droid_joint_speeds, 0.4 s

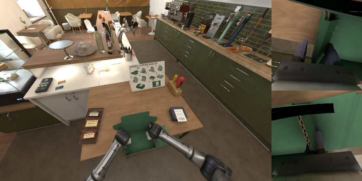R joints 27 28 -57 96 37 -88 43, 428 -147 920, 1 0 -100, 16 -99 0, 3. L joints 12 7 -38 100 11 -107 49, 395 68 947, -1 6 -100, 17 -98 -6, 48. Torso joints 568. Base. Head -4 49. Camera 239 -6 1715, 66 -5 -75, -7 -100 0

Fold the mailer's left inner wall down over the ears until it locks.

[0.00, 0.00, 0.00, 0.00, 0.00, 0.00, 0.00, 1.00, -0.02, 0.01, 0.00, -0.07, -0.01, 0.08, -0.01, 0.72, 0.000, 0.000, 0.000, 0.000, 0.00, 0.00]
